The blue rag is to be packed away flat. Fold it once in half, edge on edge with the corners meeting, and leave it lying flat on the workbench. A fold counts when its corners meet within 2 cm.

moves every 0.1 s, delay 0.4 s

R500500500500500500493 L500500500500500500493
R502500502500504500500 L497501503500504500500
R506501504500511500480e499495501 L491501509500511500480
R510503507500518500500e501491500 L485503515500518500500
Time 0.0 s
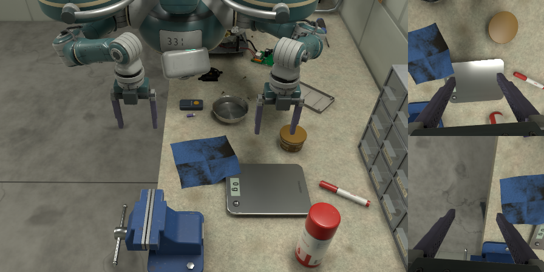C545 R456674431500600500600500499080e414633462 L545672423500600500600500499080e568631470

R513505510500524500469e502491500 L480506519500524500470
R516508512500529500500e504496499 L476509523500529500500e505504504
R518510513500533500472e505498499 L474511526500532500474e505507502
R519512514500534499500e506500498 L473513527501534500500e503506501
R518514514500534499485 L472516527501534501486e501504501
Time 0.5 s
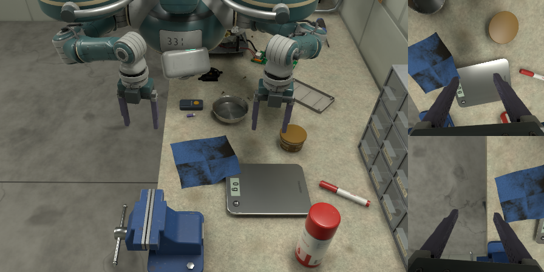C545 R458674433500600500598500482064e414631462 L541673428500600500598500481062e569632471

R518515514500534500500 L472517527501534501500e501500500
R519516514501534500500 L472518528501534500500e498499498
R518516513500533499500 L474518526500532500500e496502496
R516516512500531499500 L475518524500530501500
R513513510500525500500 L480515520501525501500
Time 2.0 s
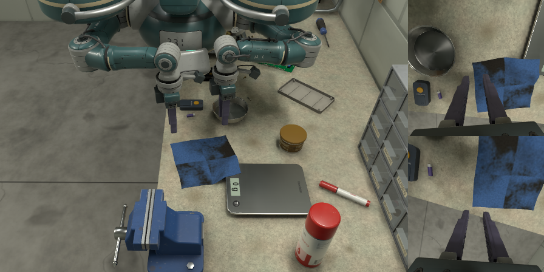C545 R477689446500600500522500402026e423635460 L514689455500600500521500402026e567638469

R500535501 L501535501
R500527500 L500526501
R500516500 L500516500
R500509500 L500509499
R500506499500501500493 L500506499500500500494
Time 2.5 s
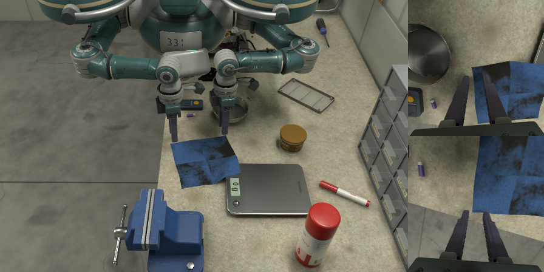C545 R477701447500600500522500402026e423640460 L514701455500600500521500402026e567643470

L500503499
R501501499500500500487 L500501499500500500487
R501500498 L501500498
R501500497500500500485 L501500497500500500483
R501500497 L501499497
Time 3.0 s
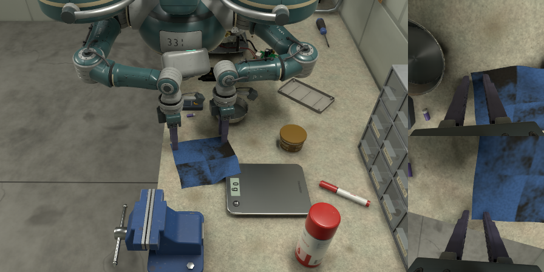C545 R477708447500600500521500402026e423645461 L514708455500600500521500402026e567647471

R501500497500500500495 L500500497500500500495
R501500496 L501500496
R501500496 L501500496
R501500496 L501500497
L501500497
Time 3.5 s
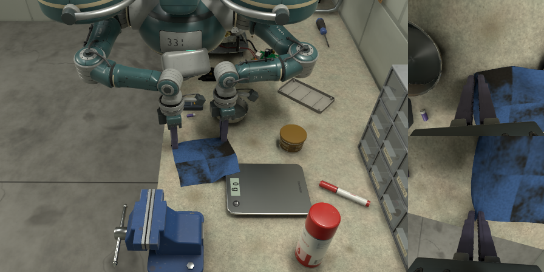C545 R477708445500600500521500402003e424645461 L514708454500600500521500402003e567647471

R500500499
hold
hold
R499493501 L499493502
R499486503 L499486504
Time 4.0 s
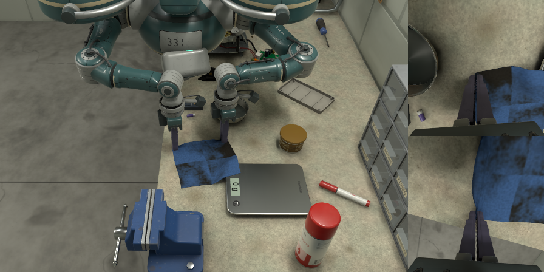C545 R478708444500600500521500402002e425645460 L515708452500600500521500402002e567647471

R498481507 L498481507
R498479511 L498479511
R496478515 L496477515
R496478518 L496478518
R496479519 L496480519
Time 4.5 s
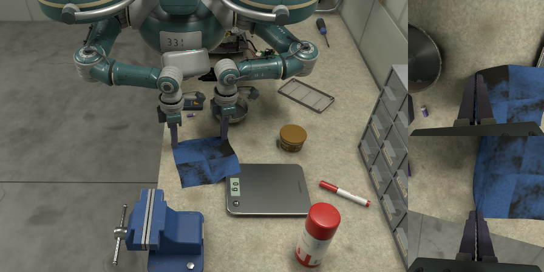C545 R477704445500600500521500402002e424643460 L515704453500600500521500402002e567646471

R496482517 L497483517
R497487513 L497487513
R498492508 L498492508
R499496504 L499496504
R500499502
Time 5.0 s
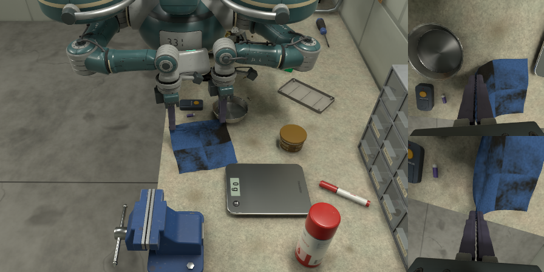C545 R476694453500600499521500402002e421638460 L513693461500600499521499402002e567641470

L500500501
hold
hold
hold
R501501495 L501502495
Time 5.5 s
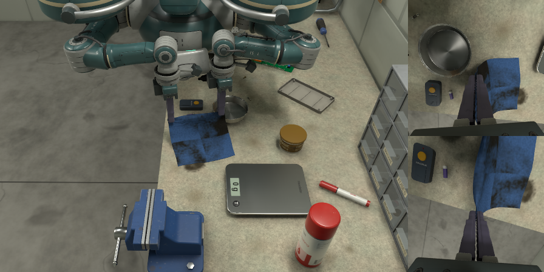C545 R475690456500600500521500402002e420636460 L512690464500600500521500402002e567639469

R503502489 L503503489500500501500
R506503482500499500500 L505504483
R508504477 L506504478499499501500
R508505473 L507505473
R509507470499499499500 L508506471499499501500
R509509469 L509509470e499500500
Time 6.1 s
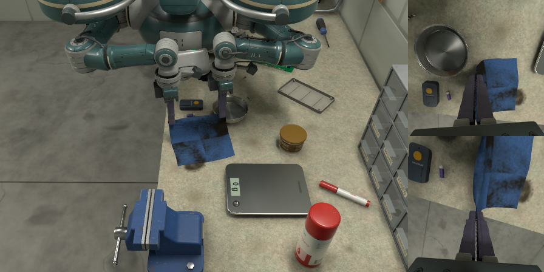C545 R476691454500600500521500402002e421636460 L513691462500600500521500402002e567640470

R509511470499499500500 L508511472499499501500
R508513475499499500500 L507513475
R506514480 L505513481
R504512486 L503511487
R503509490 L502509491499499500500
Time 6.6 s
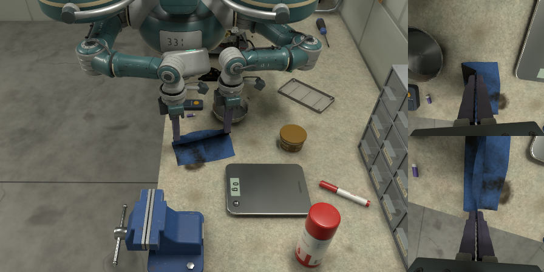C545 R480695439500600501523500403002e428637459 L517695447498600500523500403002e568641471

R502505495
L501502499
hold
L500500500
hold
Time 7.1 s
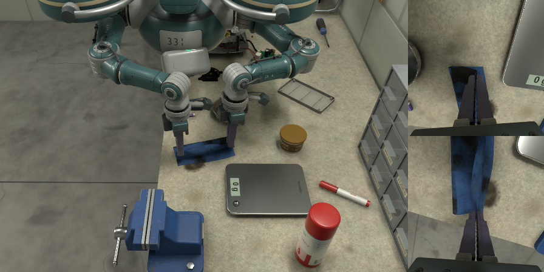C545 R483700431500600500524500403002e435640459 L519700440498600499524500403002e567643470

R500502499 L500502498
R501506496 L501506495500501500500
R502511495 L501510494
R502514497 L501513496
R501512499500500500512 L501512499500500500512
R500506499 L500507499
R500501498500500500524 L500501498500500500524
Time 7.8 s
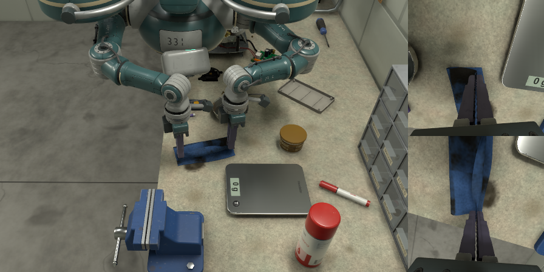C545 R483701430500600500524500403002e436640459 L519701439498600499524500403002e567644470

R500499497 L501499498
R501499498 L501499498
R501499498 L501499498
R501496498 L500496498
R500492498 L500491498
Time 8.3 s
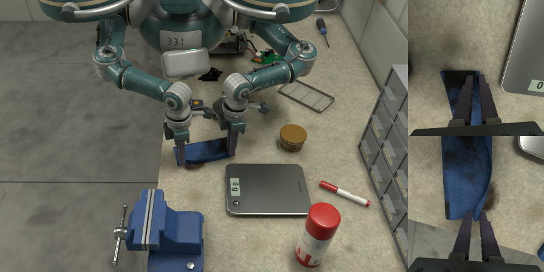C545 R483706429500600500523500403018e437642460 L519706437498600499523500403015e566646470

R500481498500500500514 L500481498500500500514
R500468499 L501468499
R500457500500500500534 L501458500500500500534
R500453501 L501453501
R500458502 L500458502
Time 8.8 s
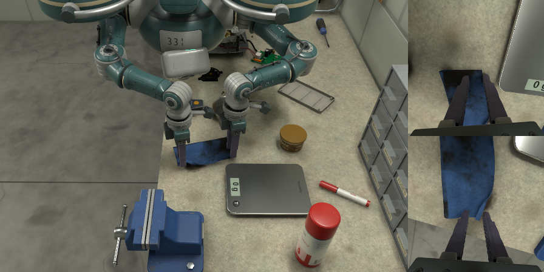C545 R484704428500600500524500403026e438641460 L520704436498600499523500403026e566645470

R500469502 L500469502
R500482501 L500482502
R500492501 L500492501
hold
hold
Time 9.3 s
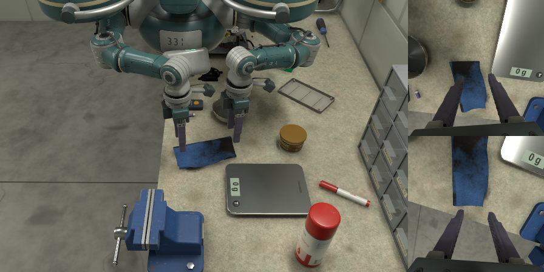C545 R484684428500600500524500403051e438631459 L520684436498600499523499403051e566636469

hold
hold
hold
hold
hold
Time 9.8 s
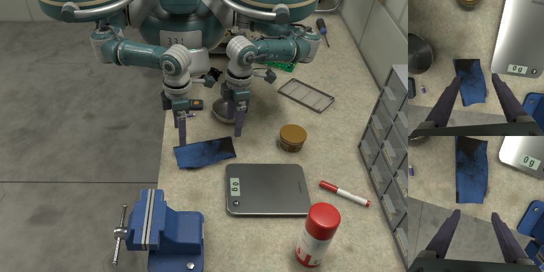C545 R484680428500600500524500403060e439628460 L520680437498600499523500403060e565634468

hold
hold
hold
hold
hold
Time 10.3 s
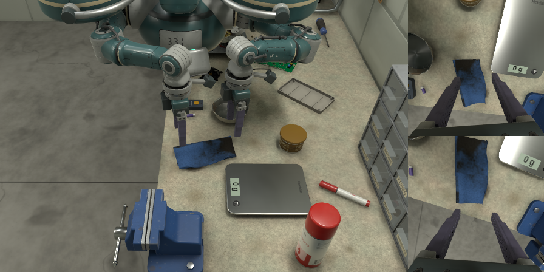C545 R484680428500600500524500403060e439629460 L520680437498600499523500403060e565634468

done
